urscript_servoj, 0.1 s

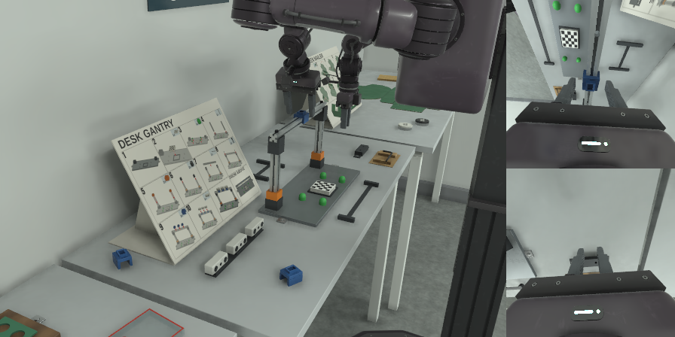R joints 93 79 -121 93 -62 -1 104, 399 -474 872, 0 0 -100, 0 -100 0, 24. L joints 97 21 -100 107 -61 5 -92, 411 -66 1020, 1 -34 -94, 100 1 0, 56. Torso joints 798. Base. Camera -75 1174 1399, 42 -82 -39, -89 -46 2
servoj([1.6256, 1.3705, -2.1146, 1.6203, -1.0782, -0.0146, 1.8103]) # right
rq_move(200) # right
servoj([1.6926, 0.3592, -1.7368, 1.8666, -1.0724, 0.0805, -1.5975]) # left
rq_move(125) # left
set_torso([0.798])
set_base([0.000, 0.000, 0.0000])

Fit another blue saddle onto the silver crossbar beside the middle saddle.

servoj([1.6281, 1.3727, -2.1136, 1.6233, -1.0815, -0.0158, 1.8108]) # right
servoj([1.7514, 0.4153, -1.7134, 1.9428, -1.1260, 0.1073, -1.4953]) # left
set_torso([0.797])
